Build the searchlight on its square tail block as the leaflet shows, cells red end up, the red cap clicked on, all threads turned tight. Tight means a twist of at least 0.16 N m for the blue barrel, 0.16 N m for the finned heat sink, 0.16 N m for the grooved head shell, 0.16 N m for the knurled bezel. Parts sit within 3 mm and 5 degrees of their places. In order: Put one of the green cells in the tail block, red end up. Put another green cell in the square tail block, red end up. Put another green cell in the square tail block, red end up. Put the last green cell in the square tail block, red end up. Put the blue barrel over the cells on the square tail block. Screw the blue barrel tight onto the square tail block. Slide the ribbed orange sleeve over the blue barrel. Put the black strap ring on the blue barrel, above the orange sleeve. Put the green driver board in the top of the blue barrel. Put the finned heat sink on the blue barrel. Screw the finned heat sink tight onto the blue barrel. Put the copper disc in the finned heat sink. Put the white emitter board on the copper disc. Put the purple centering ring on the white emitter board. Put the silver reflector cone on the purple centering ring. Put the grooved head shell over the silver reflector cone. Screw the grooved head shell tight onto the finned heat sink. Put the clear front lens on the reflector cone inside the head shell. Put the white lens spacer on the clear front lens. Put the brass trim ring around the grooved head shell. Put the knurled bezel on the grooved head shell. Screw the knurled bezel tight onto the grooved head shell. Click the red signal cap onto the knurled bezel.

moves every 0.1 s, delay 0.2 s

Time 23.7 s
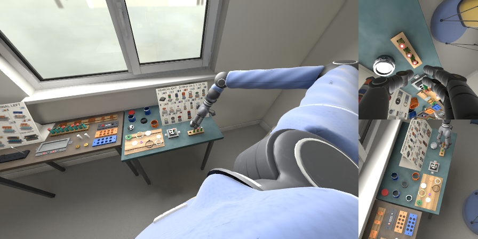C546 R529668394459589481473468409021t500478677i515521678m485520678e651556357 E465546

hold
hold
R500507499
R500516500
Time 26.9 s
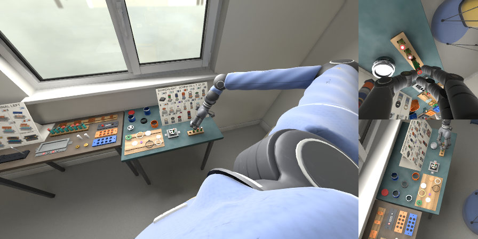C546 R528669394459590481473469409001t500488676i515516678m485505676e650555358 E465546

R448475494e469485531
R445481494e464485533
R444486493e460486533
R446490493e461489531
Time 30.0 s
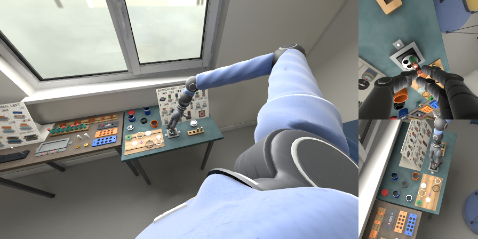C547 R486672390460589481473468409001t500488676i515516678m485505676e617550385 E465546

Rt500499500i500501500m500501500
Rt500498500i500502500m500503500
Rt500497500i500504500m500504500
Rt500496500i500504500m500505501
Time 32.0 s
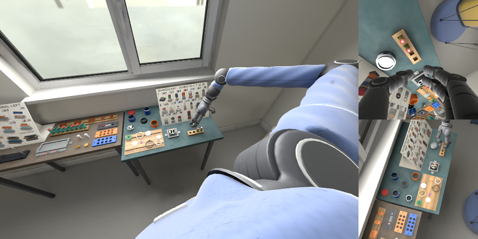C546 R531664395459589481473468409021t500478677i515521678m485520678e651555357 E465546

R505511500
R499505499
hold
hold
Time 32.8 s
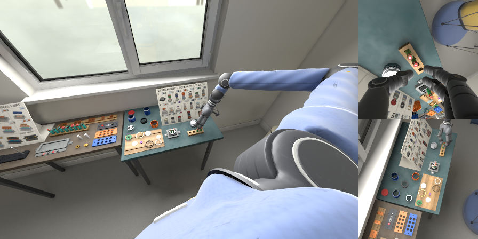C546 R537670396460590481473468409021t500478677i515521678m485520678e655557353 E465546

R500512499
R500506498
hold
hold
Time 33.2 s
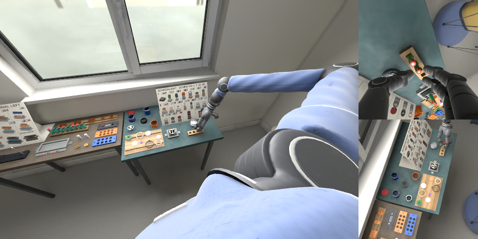C547 R537677396460590480473468409021t500478677i515521678m485520678e653557355 E465546

Rt500504500i500496500m500496500
Rt500505500i500495500
Rt500505500i500495500m500496500
Rt500505500i500495500m500496500
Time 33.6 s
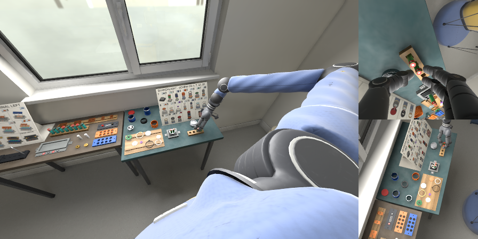C546 R537677396460590481473468409017t500480677i515519678m485519678e653557355 E465546

Rt500505500i500495500m500496500
Rt500505500i500495500m500496500
Rt500500499i500500499m500496500
Rt500499499i500500499m500496500
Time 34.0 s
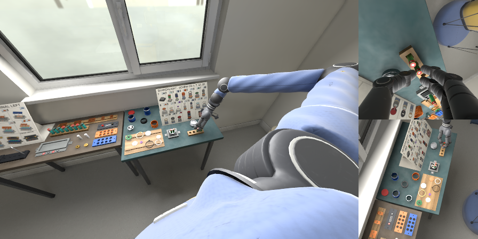C546 R537677396460590481473468409007t500485677i515515679m485514678e653557355 E465546

Rm500495500
Rm500499500
Rt500504499i500497499m500499499
Rt500507498i500495498m500498498
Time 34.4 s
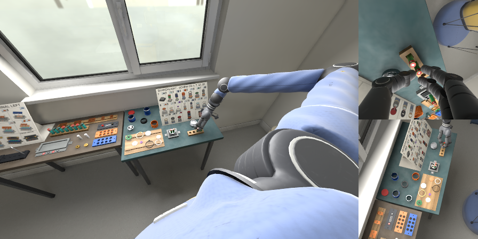C546 R537677396460590481473468409006t500484677i515516678m485509678e653557355 E465546

Rt500508497i500493498m500496498
Rm500497499
Ri500492498
Ri500492497
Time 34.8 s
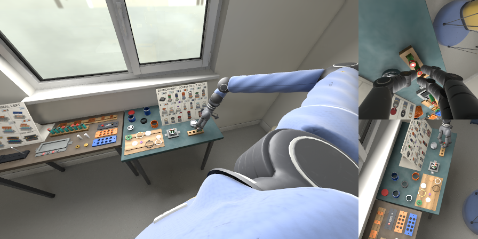C546 R537677396460590481473468409002t500487676i515515678m485507676e653557355 E465546

hold
R499497499i500492497
R499489499
R498480499500501500500
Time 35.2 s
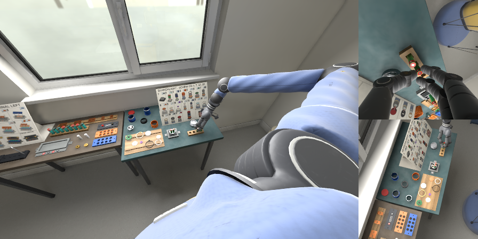C546 R537677396460590481473468409001t500487676i515515678m485505676e653557355 E465546

R492471498500508498500
R483467497500516495500
R472469497500524494500
R465475498500531493500
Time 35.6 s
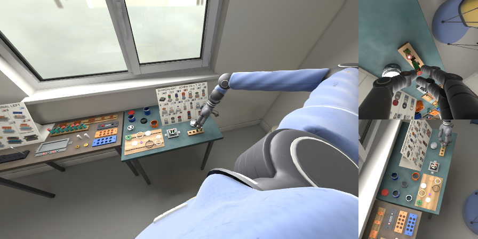C546 R535669396460590484465469411001t500487676i515515678m485505676e654557353 E465546

R462482497501534494500
R461485497502535496500
R462488496502535498500
R463490497502535499500
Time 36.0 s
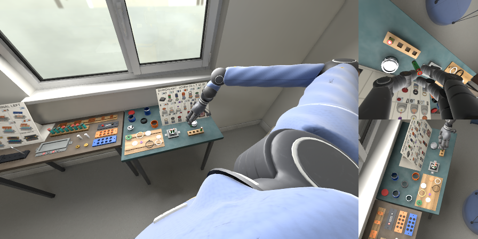C546 R521660396465594502428475435001t500487676i515515678m485505676e650555359 E465546

R464492497503534501500
R464493497503532503500e457475535
R466495496504531504500e453472535
R466496497504533505500e444474538
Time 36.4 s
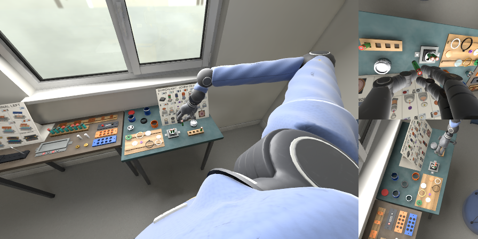C546 R506656396471593521406476476001t500487676i515515678m485505676e637552372 E465546

R466500496504530506500e443484535
R476503497504521505500e458496524
R489505498502511502500e480503511
R498505498e495504503
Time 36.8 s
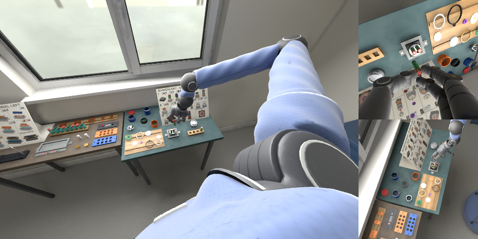C546 R493656395476590536406470514001t500487676i515515678m485505676e615542387 E465546

R501504498e502502499
Re504502498
hold
hold
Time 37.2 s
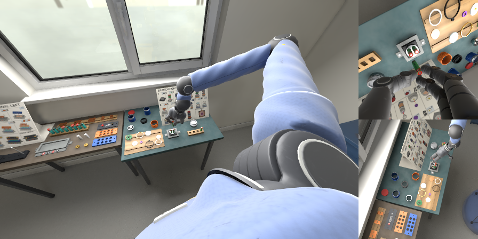C547 R492658395477590538407468519001t500487676i515515678m485505676e608542390 E465546

hold
hold
R499502498500500501500
R499507498500500502500
R500516498500500502500
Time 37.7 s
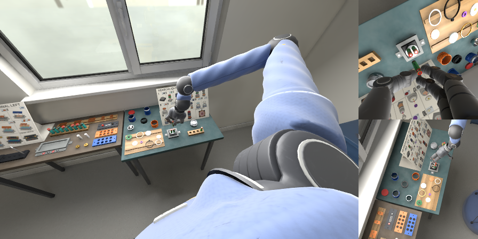C547 R492658395477590538407469519001t500487676i515515678m485505676e608543390 E465546

R500522498
R499521499t500505499i500491497
R499517498
R500511498e504507498
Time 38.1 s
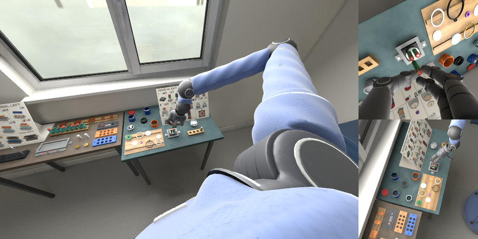C546 R492665395476589538408467519001t500487676i515515678m485505676e609547390 E465546

R500507498e504504498
R500505499e504504498
R500506498e504505498
R500505499e504505498
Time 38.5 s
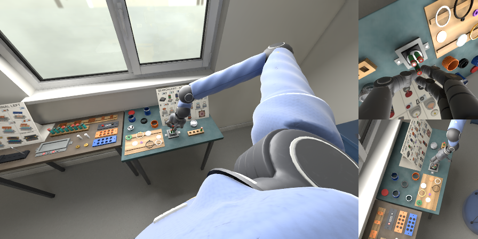C547 R492671395476589538408467519001t500487677i515514678m485505676e609551390 E465546

Rt500505498i500490497m500498500e503501499
hold
hold
R499491499
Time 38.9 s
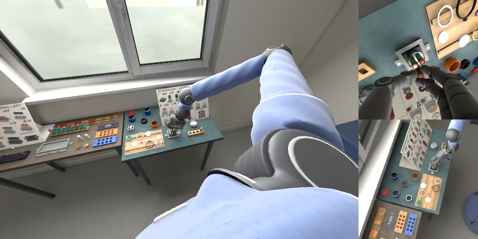C546 R492673395476589538408467519000t500488676i515514678m485505676e608551391 E465546

R499483499
R499477498
R500476498500500500500
R500478498
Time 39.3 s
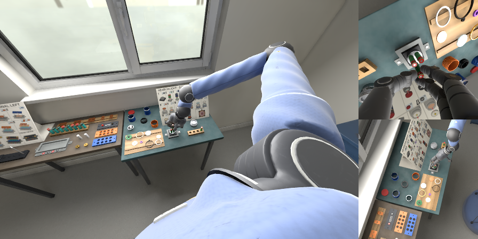C547 R492669395475589538408466519000t500487676i515514678m485505676e609549390 E465546

R500481499e505491497
R500488499
hold
hold
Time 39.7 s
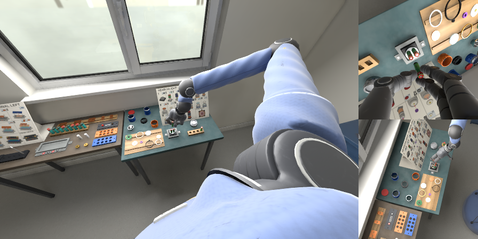C546 R492661395475589538408466519000t500487676i515514678m485505676e611545389 E465546

hold
R500499500490500497500
R501499500482500494500
R500500500486500496500
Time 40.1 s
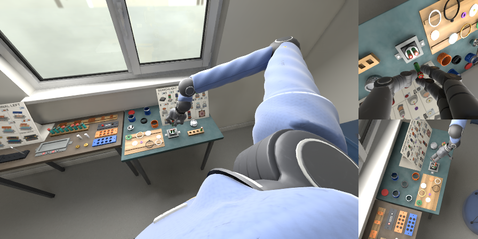C547 R492660395476590537408467519000t500487676i515514678m485505676e611545389 E465546

R500504499494500498500
R500511498
R499516498
R499518499e499507501
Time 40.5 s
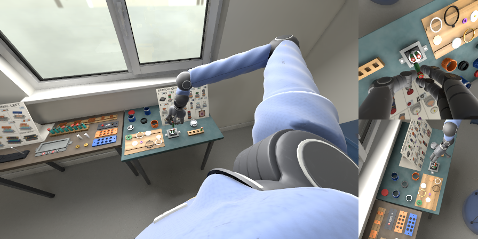C547 R492662395480596522406475524000t500487676i515514679m485504676e609543389 E465546

R500515500
R500510499
R500507498
R500506498
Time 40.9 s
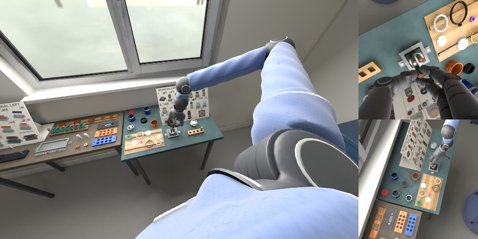C547 R492669395481596521406476524000t500487676i515514679m485504676e607545391 E465546

R500505498
R500502499
hold
hold
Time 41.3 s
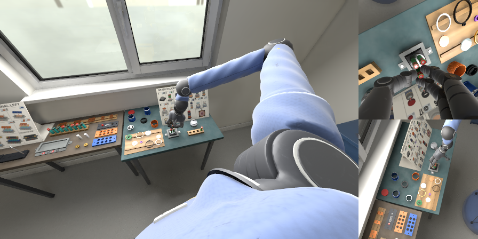C547 R492672395480596521406475524000t500487676i515514679m485504676e607547391 E465546

hold
Rt500502499i500495498
Rt500499500i500499500m500499500
Rt500499500i500502500m500502500
Rt500498500i500503500m500504500
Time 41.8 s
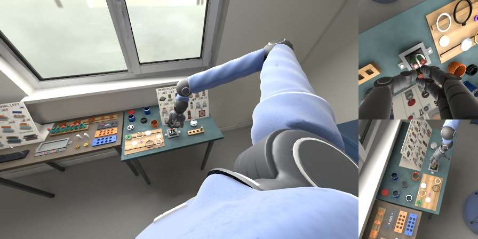C547 R492672395480596521406475524000t500487676i515514679m485504676e607547391 E465546

Rt500496500i500504500m500505500
Rt500495500i500504499m500511501
Ri500502499
Rm500507501
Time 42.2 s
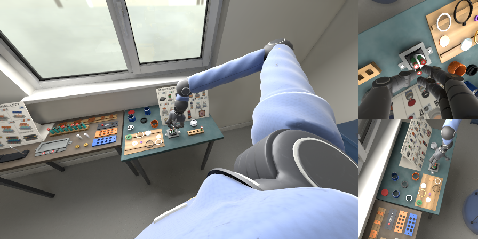C547 R492672395480596521406475524007t500483676i515518679m485508676e607547391 E465546

R500494498t500496500i500502500m500507501
R502486499
R513480499502499501500
R529481500503498501500
